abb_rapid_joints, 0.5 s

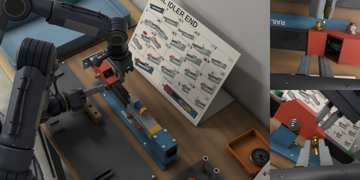R joints -48 69 -2 118 -127 90 -58, 474 33 74, 99 -8 -8, 0 -71 71, 14. L joints -21 52 2 71 -22 66 34, 556 30 78, 1 0 -100, -1 100 0, 14. Torso joints 506. Base. Camera 54 -800 1206, 36 52 -78, 82 -57 0
T_ROB_R: MoveAbsJ [-48.3,69.0,-2.1,118.3,-126.7,90.1,-58.2], vmax, fine, tool0;
T_ROB_R: g_MoveTo 13.9;
T_ROB_L: MoveAbsJ [-20.7,52.3,1.9,70.9,-22.5,65.6,33.6], vmax, fine, tool0;
T_ROB_L: g_MoveTo 13.5;
Set_torso [505.8];
Set_base [0.0,0.0,0.0];

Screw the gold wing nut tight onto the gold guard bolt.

T_ROB_R: MoveAbsJ [-47.8,68.8,-2.6,117.6,-127.4,89.2,-58.7], vmax, fine, tool0;
T_ROB_R: g_MoveTo 0.0;
T_ROB_L: MoveAbsJ [-20.7,52.3,1.9,70.9,-22.5,65.7,33.6], vmax, fine, tool0;
T_ROB_L: g_MoveTo 0.0;
Set_base [0.0,0.1,0.0];
